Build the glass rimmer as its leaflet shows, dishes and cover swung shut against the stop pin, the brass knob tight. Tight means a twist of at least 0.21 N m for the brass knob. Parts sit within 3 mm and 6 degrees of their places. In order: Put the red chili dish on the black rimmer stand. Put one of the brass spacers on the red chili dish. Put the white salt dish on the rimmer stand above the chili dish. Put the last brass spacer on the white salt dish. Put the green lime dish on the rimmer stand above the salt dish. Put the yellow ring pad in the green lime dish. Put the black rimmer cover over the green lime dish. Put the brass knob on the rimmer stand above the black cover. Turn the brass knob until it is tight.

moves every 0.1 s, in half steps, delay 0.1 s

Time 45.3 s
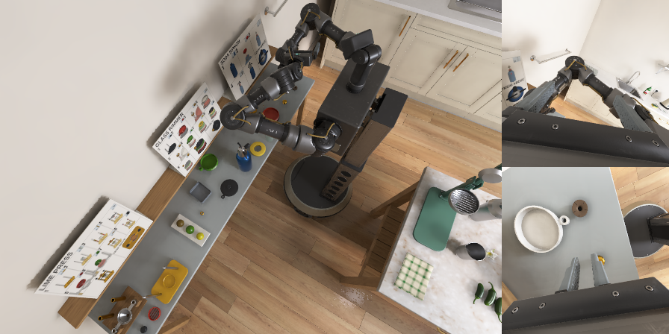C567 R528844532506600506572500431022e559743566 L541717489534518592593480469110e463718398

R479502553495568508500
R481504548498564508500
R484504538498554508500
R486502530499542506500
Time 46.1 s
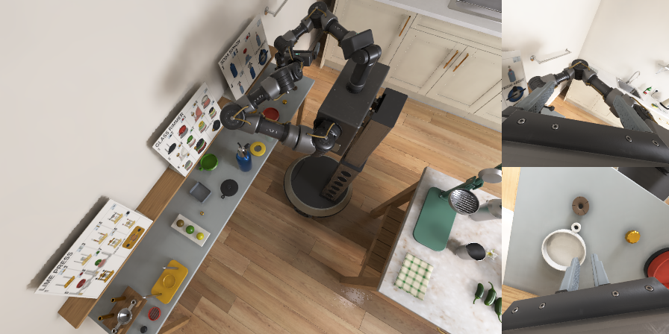C567 R522845547501600500515500401022e569748573 L541717489534518592593480469110e463718398

hold
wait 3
R502524499
R503548501500502500500
R506564501
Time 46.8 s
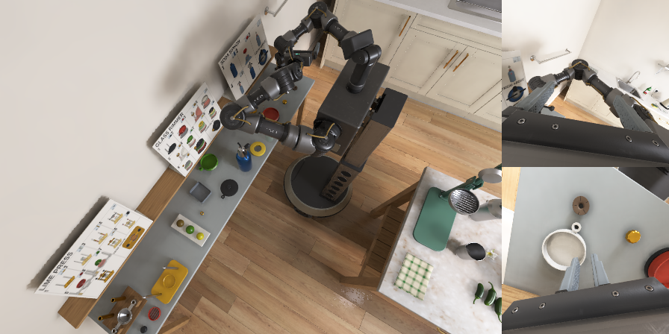C567 R522846547500600500515500401022e569748573 L541717489534518592593480469110e463718398

R504560502e501536497
R503552501499500503500e498530497
R501544502
R501530502
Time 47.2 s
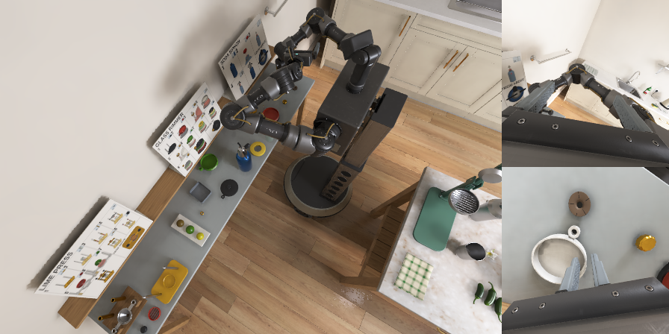C567 R523858547500600500514500401022e568756572 L541717489534518592593480469110e463718398

R500520500
R500510500
hold
hold
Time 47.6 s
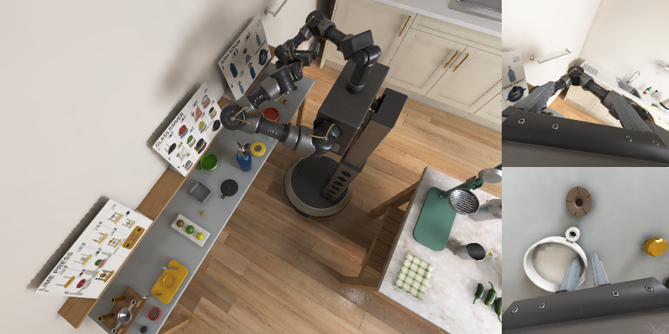C567 R523862547499600500514500401022e568759571 L541717489534518592593480469110e463718398

R502500499500500500478
hold
hold
hold
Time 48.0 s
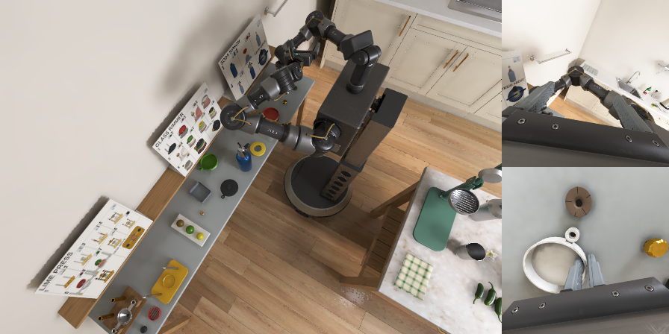C567 R523863547499600500514500401005e568759571 L541717489534518592593480469110e463718398

hold
hold
R500476500
R500456500500496500500
R497452499500478500500
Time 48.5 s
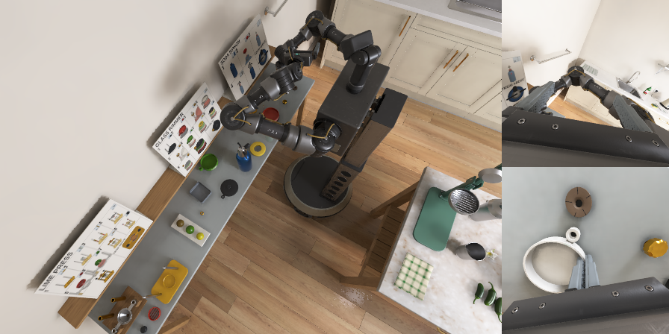C567 R523862547500600500514500401003e568758571 L541717489534518592593480469110e463718398

R499468498500460500500
R498482497502448499500
R498486497502444499500e490478495
R498490497500442500500e490474495
